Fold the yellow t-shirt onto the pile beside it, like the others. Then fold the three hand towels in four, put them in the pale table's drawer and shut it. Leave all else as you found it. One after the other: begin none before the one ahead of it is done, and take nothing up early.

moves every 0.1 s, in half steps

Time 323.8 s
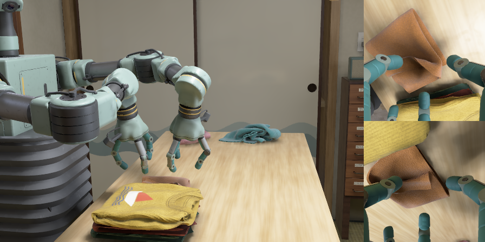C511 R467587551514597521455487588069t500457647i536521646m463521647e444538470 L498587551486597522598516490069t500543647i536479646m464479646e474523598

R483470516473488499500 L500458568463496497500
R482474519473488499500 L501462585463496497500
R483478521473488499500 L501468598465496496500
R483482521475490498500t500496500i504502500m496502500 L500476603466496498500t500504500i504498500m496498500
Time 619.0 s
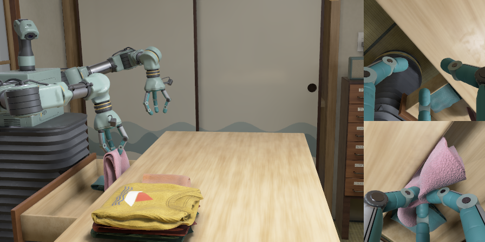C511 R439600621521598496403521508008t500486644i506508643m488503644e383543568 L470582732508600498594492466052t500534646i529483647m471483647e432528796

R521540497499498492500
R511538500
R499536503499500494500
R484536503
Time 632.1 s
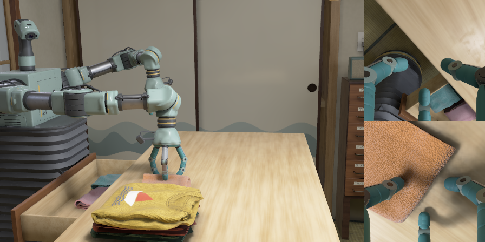C511 R485608586498598481508519598063t500460647i534520647m466519647e415550601 L470582732508600498594492466052t500534646i529483647m471483647e432528796

R496500500
hold
R496498500
R496500500
hold
R496502500
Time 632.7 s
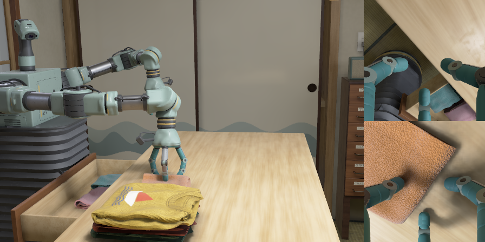C511 R485609586499598481508519598063t500461647i534520647m466519647e415551600 L470582732508600498594492466052t500534646i529483647m471483647e432528796

Rt500501500i499499500m501500500
R495500498498500501500t500505499i495497499m506497499
Rt500503500i497498500m503498500
R495498498496500500500t500504499i495497499m505497499
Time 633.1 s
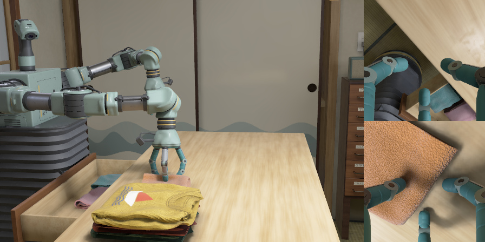C511 R485609586498598480508520598056t500463646i531518646m469518646e415551600 L470582732508600498594491466052t500534646i529483647m471483647e432528796

R495498498t500510498i489494497m511494497
R495498498496500500500t500501500i498499500m502499500
R496498495496500500500t500506499i493496498m507496498
Rt500501501i502501502m498501502
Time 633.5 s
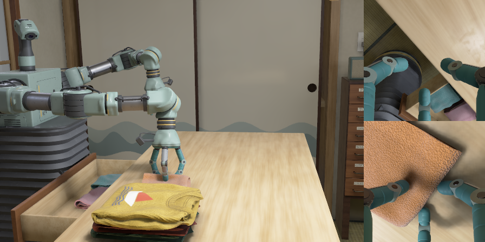C511 R485609585498597478508522597044t500468645i525514645m475514645e415551600 L470582732508600498594492466052t500534646i529483647m471483647e432528796

R496500495496500500500t500503500i496498500m504498500
R495500498496500500500t500510497i487493495m513492495
R494500496494500501500t500518493i477487488m523486488
R494498496494500501500t500519493i478487488m522487488
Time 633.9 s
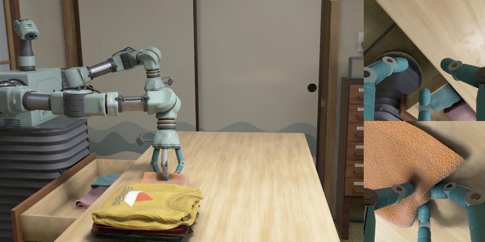C511 R485610584498597475508525597026t500475644i517510643m483509643e415551600 L470582732508600498594491466052t500534646i529483647m471483647e432528796

R496498495494500501500i486492493m514492493
R497498497494500501500t500509497i491495497m508496497
R497500497492500501500t500509497m508496497
R497500497494500501500t500509497i491495496
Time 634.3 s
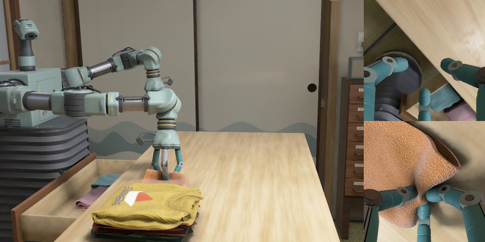C511 R485610583498596471508529595011t500482643i510506641m490505641e415551601 L470582732508600498594491466052t500534646i529483647m471483647e432528796

R497500497496500500500t500511496i489493494m511494495
R496500495497500499500t500512495i488493493m512494494
Rt500515493i485491491m515492491
R493498494t500516492i483490489m517491489
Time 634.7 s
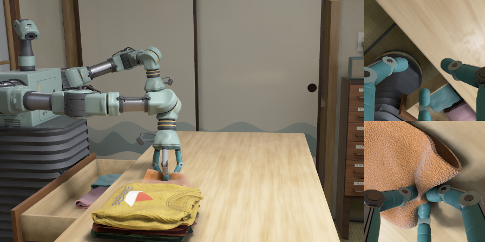C511 R485610583498595469508531595010t500483644i510506642m491505641e415551601 L470582732508600498594491466052t500534646i529483647m471483647e432528796

Rt500517492i482489488m517490489
R496498495t500517491i481489487m518490488
R497500497i481488487
Rt500518490m519489487
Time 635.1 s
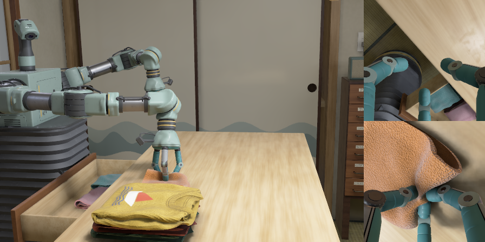C511 R485610582498595469508531595009t500484644i509506642m491505642e415551601 L470582732508600498594491466052t500534646i529483647m471483647e432528796

hold
R496500500i480488486
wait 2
R495494502
R494488505501500497500
R495480509503500497500
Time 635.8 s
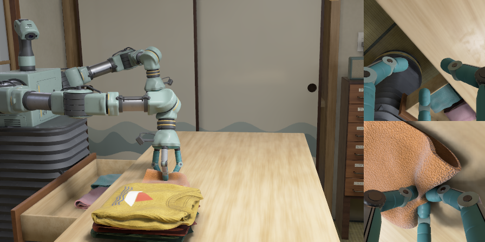C511 R484609582498595469508531595009t500484644i509505642m491504642e415551600 L470582732508600498594492466052t500534646i529483647m471483647e432528796

R494472511505498496500
R493464514505498496500
R491458515506498493500
R489452514506498493500
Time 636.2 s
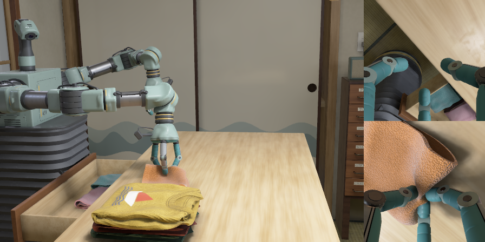C511 R484604585501596472508528596008t500484644i509505642m491504642e413548597 L470582732508600498594492466052t500534646i529483647m471483647e432528796

R484446509507498492500
R478438505507496490500
R472434502508494490500
R468430501508492490500
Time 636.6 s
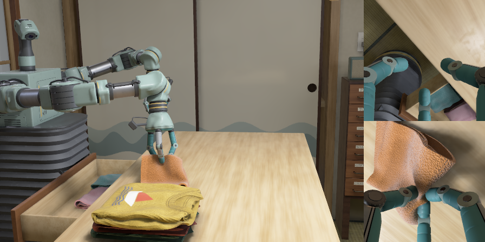C511 R482596586506597475507525597008t500484644i509505642m491504642e408543590 L470582732508600498594492466052t500534646i529483647m471483647e432528796

R463430501508492490500
R460428503508490490500
R457428502509486491500
R454426501508482494500
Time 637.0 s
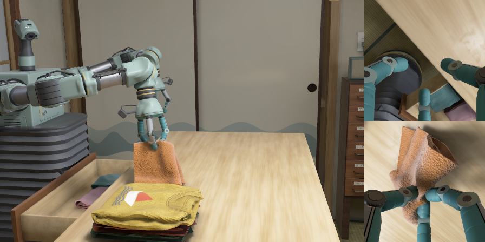C511 R475583586514597481502519598008t500484644i509506642m491504642e400538582 L470582732508600498594492466052t500534646i529483647m471483647e432528796

R452424500507478497500
R449428499508474499500
R446434498508474499500
R447448495508472499500
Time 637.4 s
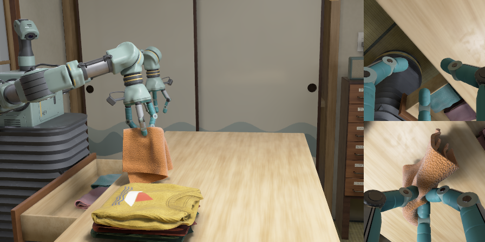C511 R467572586518598488488515598008t500484644i508506642m491504642e392532576 L470582732508600498594492466052t500534646i529483647m471483647e432528796

R449462494504470500500m520489486
R451476494503466503500
R454484495500464504500
R454488495498462505500
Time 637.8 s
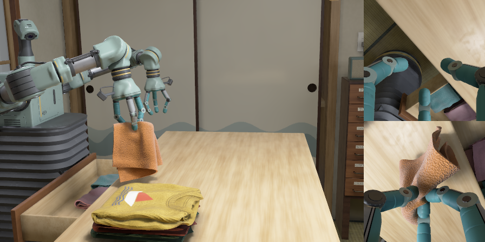C511 R460568585519598493470513594008t500484644i508506642m491504642e384531571 L470582732508600498594492466052t500534646i529483647m471483647e432528796

R455490494498462505500
R455490492497462503500
R455492492497462503500
R455492492495462504500
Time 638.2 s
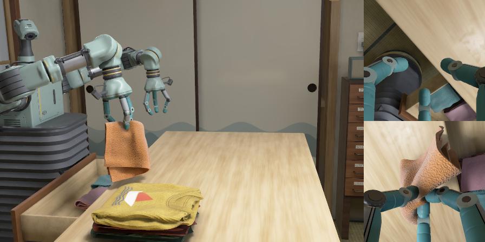C511 R452567583518598495450514585008t500484644i507506642m491504642e378530567 L470582732508600498594492466052t500534646i529483647m471483647e432528796

R456492491496462506500
R456494491496462506500
R456496491498462505500
R455496494497462503500
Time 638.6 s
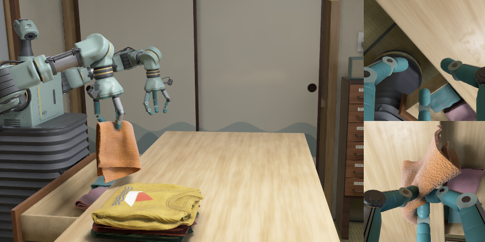C511 R445567582516599497432513572008t500484644i507506642m491504642e372529565 L470582732508600498594492466052t500534646i529483647m471483647e432528796

R455496492497462503500
R453498493495462502500
R453498493495462502500
R453500493495462502500
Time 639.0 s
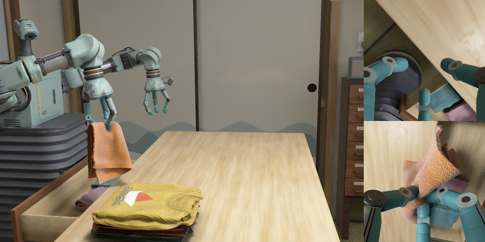C511 R438567580515599497418514555007t500484644i507505642m490504642e366530562 L470582732508600498594492466052t500534646i529483647m471483647e432528796

R454498495495462504500
R454500495495462504500
R455500494495464504500
R460500494495466502500
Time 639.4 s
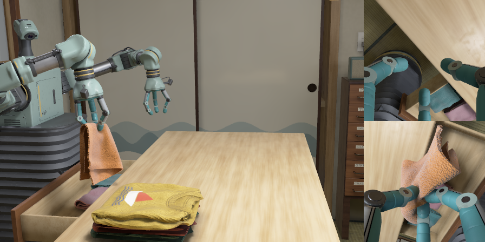C511 R431567579513599498409513538007t500484644i506505642m490504642e360530560 L470582732508600498594492466052t500534646i529483647m471483647e432528796

R462500493495468502500
R465500496496472502500
R470500496496474502500
R472500497498478501500
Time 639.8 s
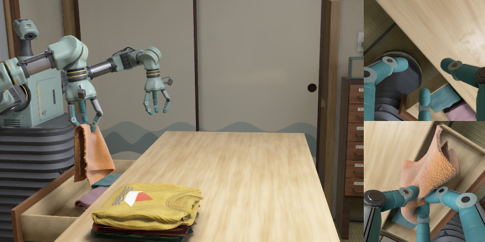C511 R425568578513599498403513520007t500484644i506505642m490504642e355531558 L470582732508600498594492466052t500534646i529483647m471483647e432528796

R477498497498482501500
R482498499498486501500
R487498499498490501500
R491498500498492501500
